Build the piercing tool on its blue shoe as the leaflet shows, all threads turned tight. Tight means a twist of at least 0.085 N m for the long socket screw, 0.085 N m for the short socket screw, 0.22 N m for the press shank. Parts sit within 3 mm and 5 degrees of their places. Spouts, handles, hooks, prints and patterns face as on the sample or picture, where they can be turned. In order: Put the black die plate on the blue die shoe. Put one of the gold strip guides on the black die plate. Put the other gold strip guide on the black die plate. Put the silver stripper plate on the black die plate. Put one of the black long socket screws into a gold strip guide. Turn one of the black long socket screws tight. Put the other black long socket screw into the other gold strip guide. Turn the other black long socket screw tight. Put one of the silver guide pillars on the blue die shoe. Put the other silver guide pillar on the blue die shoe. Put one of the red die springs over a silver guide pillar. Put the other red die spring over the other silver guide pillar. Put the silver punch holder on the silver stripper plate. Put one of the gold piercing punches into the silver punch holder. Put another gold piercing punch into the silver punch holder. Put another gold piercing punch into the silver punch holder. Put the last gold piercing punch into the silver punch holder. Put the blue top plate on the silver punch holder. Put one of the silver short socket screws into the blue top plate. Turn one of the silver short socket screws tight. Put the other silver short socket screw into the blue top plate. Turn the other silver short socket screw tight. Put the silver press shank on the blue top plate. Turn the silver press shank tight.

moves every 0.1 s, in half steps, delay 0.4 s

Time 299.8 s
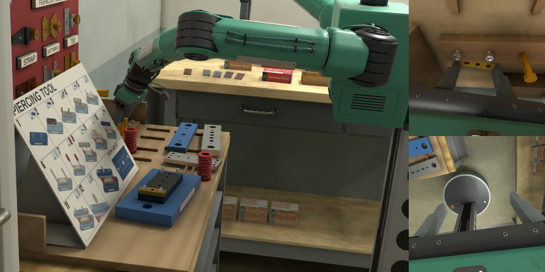C518 R534560715500600500515500599110e574525796 L442636673465593511469500405054e500551588

L505488496
L509476497e502482497
L518460495
L529446493501502498500
L542430488501514498500
L539420478500524500500
L541430468501528498500
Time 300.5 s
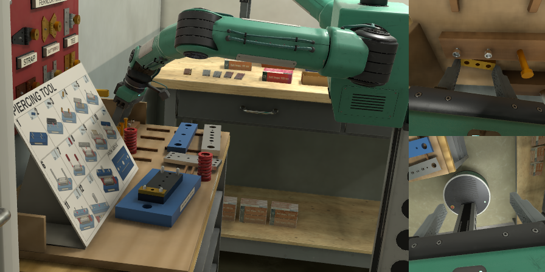C518 R534560715500600500515500599110e574525796 L442633672464593511470500405054e500547587

L541446458501528498500
L540456440500530500500
L540464423500532500500e527484407
L539474410501534498500e534492400
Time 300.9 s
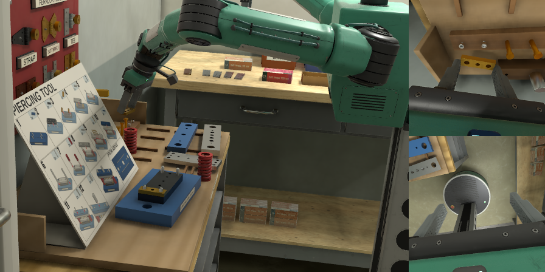C518 R534560715500600500515500599110e574525796 L451618669466593516458500409054e503538576

L535482403498534499500
L531488400498534499500
L529490401500536500500
L529494401501536498500
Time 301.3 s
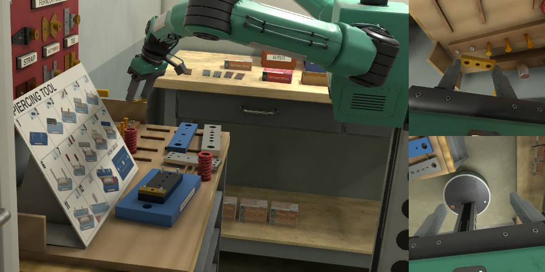C518 R534560715500600500515500599110e574525796 L459609655471593523438500421054e509534555

L529496401501534498500
L529498401500534500500e558522421
L527500403498534499500e560516430
L527500403498534499500
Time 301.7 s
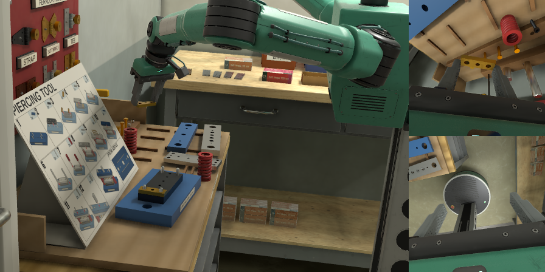C518 R534560715500600500515500599110e574525796 L466607634478593530419500441054e520538532

L526500401500534500500
L527504400500532500500
L529508401500532500500
L530510402500532500500
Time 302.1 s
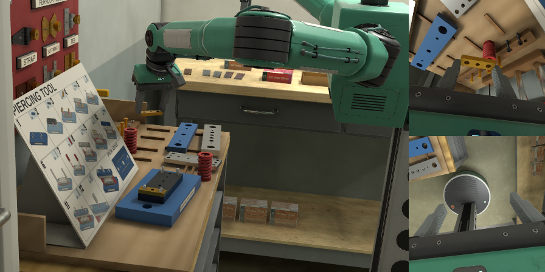C518 R534560715500600500515500599110e574525796 L472607612487593535407501464054e534543515

L532512403498532499500e555516465
L535516405498532499500e556516468
L536522411500532500500e552518473
L532528428500530500500e540514481
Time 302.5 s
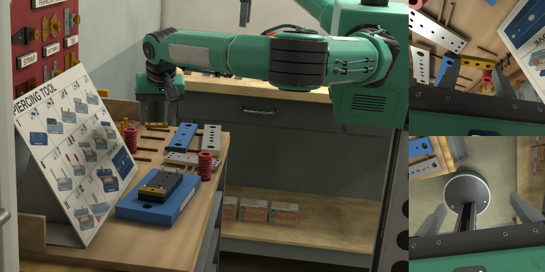C518 R534560714500600500515500599110e574525796 L478608589496592538401500488054e549549504

L526530448499528502500
L516528472497520501500
L508524491498510499500
L503514499500504500500
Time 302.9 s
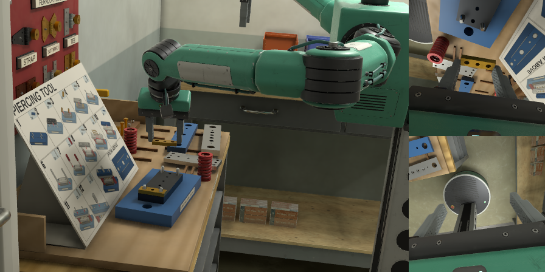C518 R534560714500600500515500599110e574525796 L485613569505592538401501512054e561553497

hold
hold
L503496502
hold
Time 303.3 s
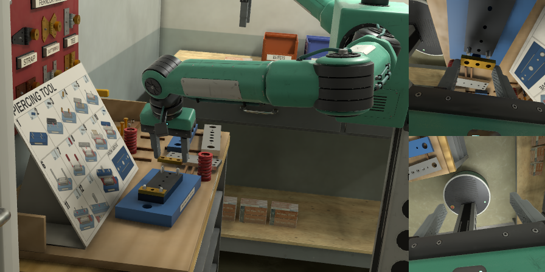C518 R534560714500600500515500599110e574525796 L488619563510593537403501524054e562554497

hold
L502496504
L501496506
hold
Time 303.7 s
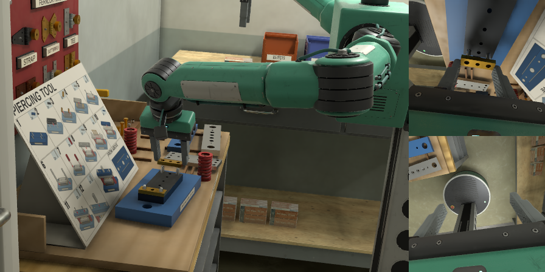C518 R534560714500600500515500599110e574525796 L488619563510593537403500524054e562554497

hold
hold
L504500501
L504502501
L502506501
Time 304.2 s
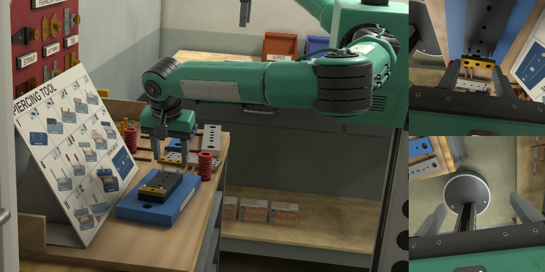C518 R534560714500600500515500599110e574525796 L488619564510593537403500524054e562554497

L502508501
L502508501
L502506501
L502506501
L502508501
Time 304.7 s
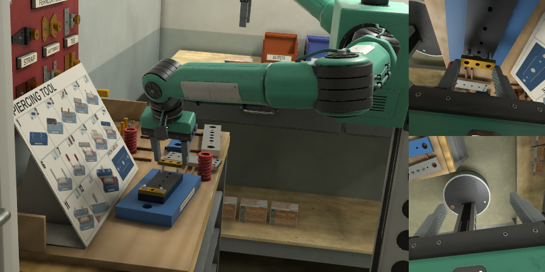C518 R534560714500600500515500599110e574525796 L488620564510593537403501524054e562554497

L502512501
L502514501
L502512501
L502512501
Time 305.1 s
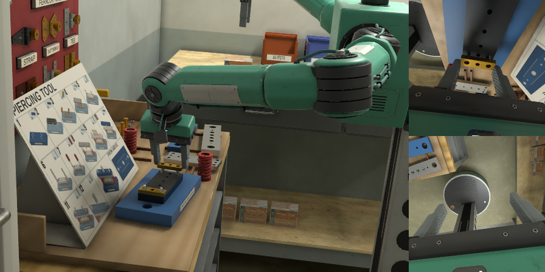C518 R534560714500600500515500599110e574525796 L488622564509593537403500524054e562555497

L502512501
L502510501
L502510501
hold
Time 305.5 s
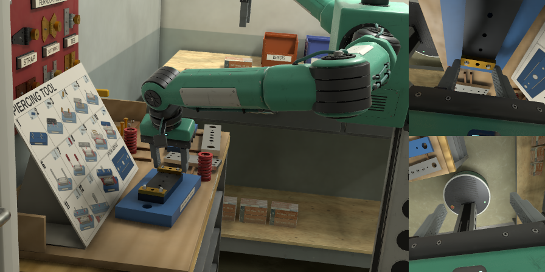C518 R534560714500600500515500599110e574525796 L488624564510593537403501524054e561555497

hold
L502504501
L502500501500500500513
L502498501
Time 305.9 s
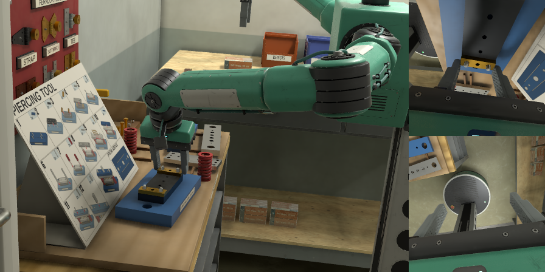C518 R534560715500600500515500599110e574525796 L488625564509593537403500524054e561555497

hold
hold
hold
hold
hold
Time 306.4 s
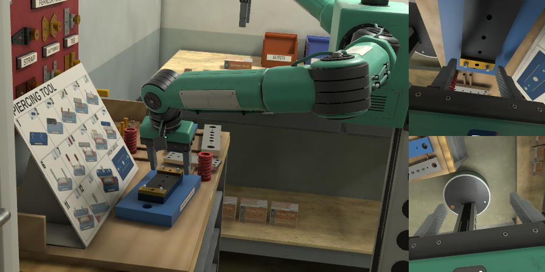C518 R534560714500600500515500599110e574525796 L488625564510593537403500524067e561555497

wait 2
L502494501
L502486501
L502476501
L503470502500498500500
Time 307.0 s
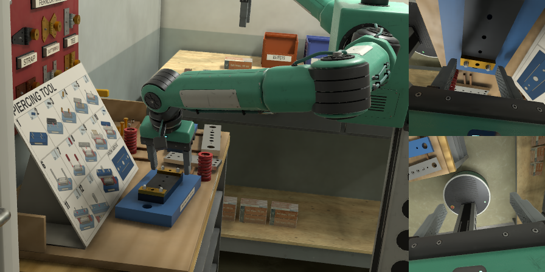C518 R534560714500600500515500599110e574525796 L488625564510593537403500524067e561555497

L504468505496486499500
L502470511492472502500
L504474519492466502500
L506480526492464502500
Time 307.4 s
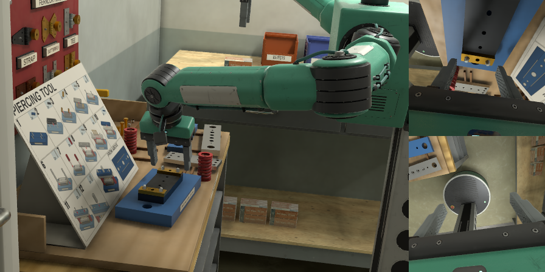C518 R534560714500600500515500599110e574525796 L488621564509593537403500524067e562555497

L510486531490464500500
L511490537491466499500
L511492541491466499500e479484510
L511496544491464499503
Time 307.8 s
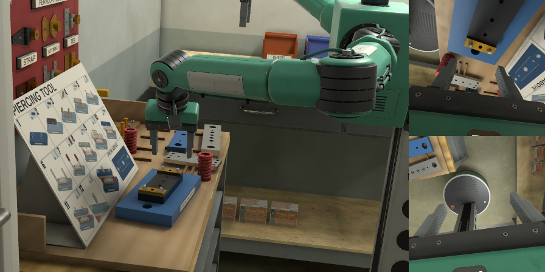C518 R534560714500600500515500599110e574525796 L488615568500595532400500500067e564554496

L515498546491464499500
L516502545492466497500
L516504545493466496500
L516504545492464494500
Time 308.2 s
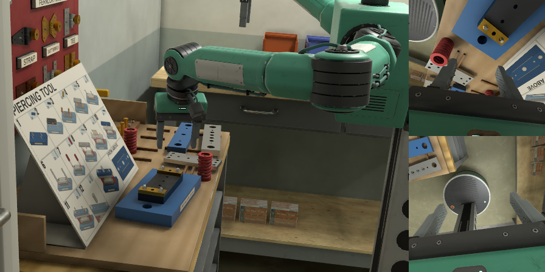C518 R534560714500600500515500599110e574525796 L490614576494597524404500473069e560552498

L516506545492464494500
L516508547493464496500
L516510545493466496500
L517512543493466496500e450480538
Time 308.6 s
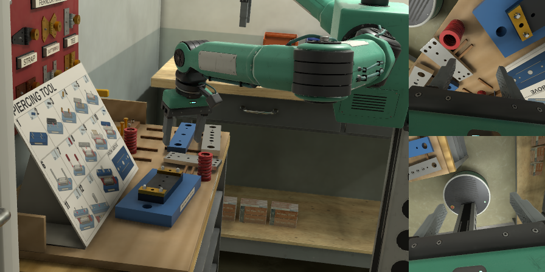C518 R534560714500600500515500599110e574525796 L493615586491598516415501448070e551549502

L516514540495464494500e449484543
L515514539495464494500
L514518533496466492500
L513522531496466492500
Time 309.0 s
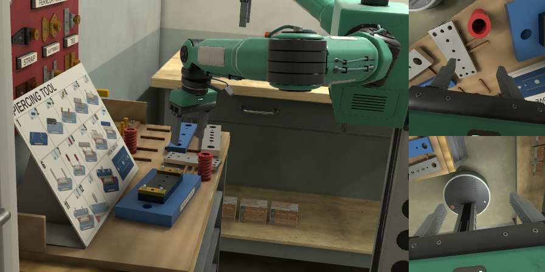C518 R534560714500600500515500599110e574525796 L496618596492599508431500427070e541546510

L512524525496464492500
L510526517496466492500
L506526509497474493500
L503522502499484497500
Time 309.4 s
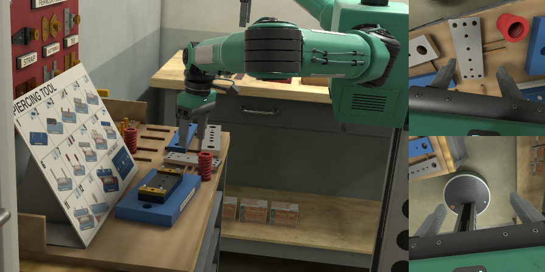C518 R534560715500600500515500599110e574525796 L499622604496600502453500411070e531545518

L503512499
hold
hold
hold
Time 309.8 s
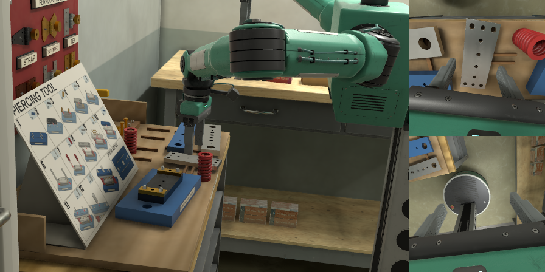C518 R534560715500600500515500599110e574525796 L500628606501600500472500404070e527547521

hold
hold
L501498498
hold
L501500498
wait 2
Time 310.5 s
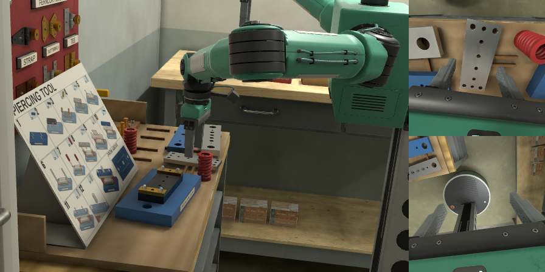C518 R534560715500600500515500599110e574525796 L500629606501600500472500404070e527547521

L503504499
L503510499
L502518501
L502522501e492504509
